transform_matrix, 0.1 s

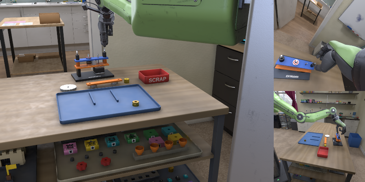R 646 -500 1008, 0 0 -100, 62 -79 0, 25, tips 15 27 124, 24 67 126, 6 66 125, -10 40 66. Base. Camera -135 445 1245, 51 -78 -36, -84 -54 -1
matrix: 0.786 0.619 0.001 0.646 0.619 -0.786 0.003 -0.500 0.002 -0.002 -1.000 1.008; gripper: 0.025; thumb: 0.015 0.027 0.124; index: 0.024 0.067 0.126; middle: 0.006 0.066 0.125; ring: -0.010 0.040 0.066
base: 0.000 0.000 0.000

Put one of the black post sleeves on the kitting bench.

matrix: 0.785 0.619 0.002 0.646 0.619 -0.785 0.005 -0.500 0.005 -0.002 -1.000 1.001; index: 0.024 0.066 0.126; ring: -0.010 0.040 0.065
